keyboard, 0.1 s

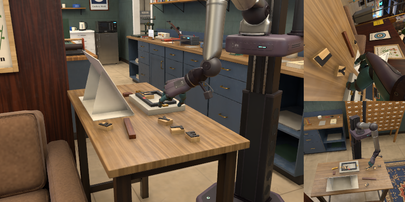R 69 359 1136, -17 80 58, -97 -4 -23, 44, tips 15 6 124, 14 88 125, 6 44 74, -9 40 66, -21 39 59. Base. Camera 450, 0 29 96, 100 1 0

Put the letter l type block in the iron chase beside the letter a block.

> d5 f5 s17 l1 x1
